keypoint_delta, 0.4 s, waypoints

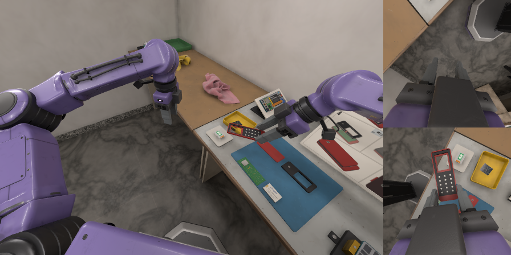R 232 346 285, -46 87 17, 35 0 94, 47. L -79 354 374, 0 100 0, -30 0 -96, 45. Base. Head 11 48. Camera 504, 0 75 67, 100 0 0

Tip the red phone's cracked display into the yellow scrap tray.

R501499499504501509497501491 L502500500499500500499500500 B500500387 E499500
